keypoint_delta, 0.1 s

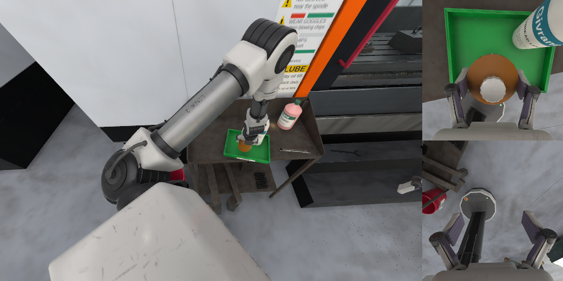R 541 399 85, 0 100 0, 67 0 -74, 96. L 187 648 468, 7 94 34, 98 0 -21, 72. Camera 747, 0 81 59, 100 0 0

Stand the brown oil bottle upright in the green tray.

R500509505494495503480504503 L499515499493499502509500499
